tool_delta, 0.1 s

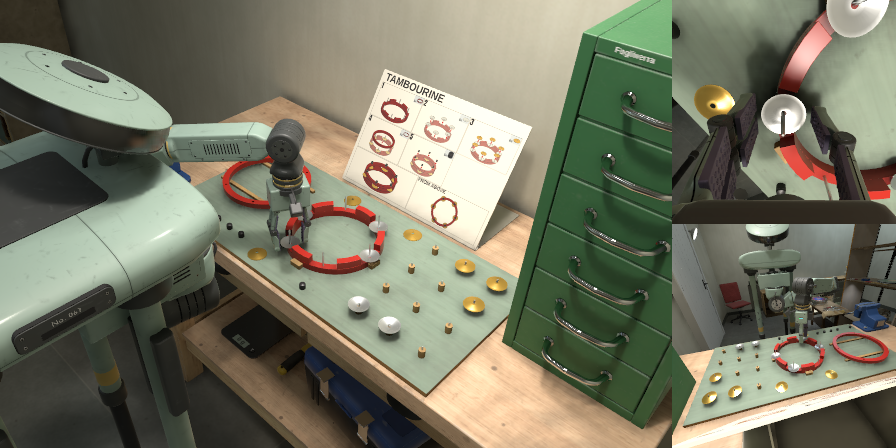R -90 881 1080, 0 100 0, 96 0 28, 53. Base. Camera 929, 1 62 79, 100 -1 0

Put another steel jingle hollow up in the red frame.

R500500499500500500502 B500500500
